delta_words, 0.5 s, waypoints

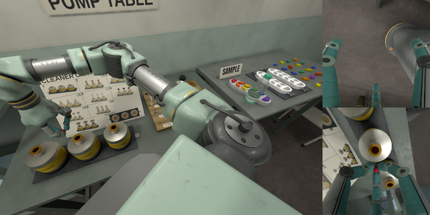R -377 395 237, 1 100 0, -53 0 -85, 11, tips 0 -13 146, 11 6 147, -12 7 147. L -456 380 -196, 0 100 0, 35 0 94, 142, tips 0 82 147, 71 -41 147, -71 -41 147. Base. Head -50 48. Camera 567, 0 74 67, 100 0 0

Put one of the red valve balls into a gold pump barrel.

R left 108 down 26 near 46 tipleft 1 close 11t500504498i493497497m506496497 L right 0 B500500500
